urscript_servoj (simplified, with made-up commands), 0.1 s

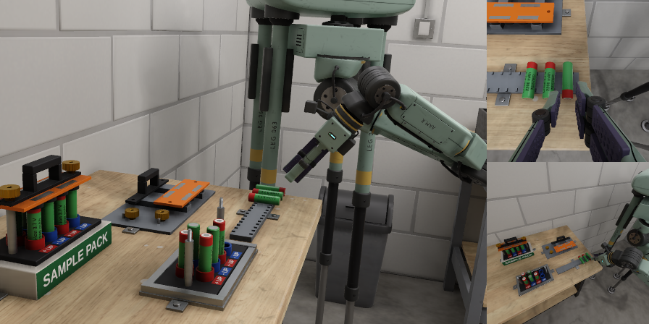R joints -62 70 69 143 66 85 30, 457 -157 866, -23 -57 -79, -92 38 0, 20. Torso joints 581. Base. Camera 1518 -432 1165, -96 15 -25, 14 99 6
servoj([-1.0790, 1.2258, 1.2128, 2.4954, 1.1519, 1.4846, 0.5190])
rq_move(212)
set_torso([0.581])
set_base([0.000, 0.000, 0.0000])

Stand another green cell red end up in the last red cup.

servoj([-1.0774, 1.2253, 1.2161, 2.4962, 1.1557, 1.4826, 0.5176])
set_base([0.000, 0.000, 0.0001])
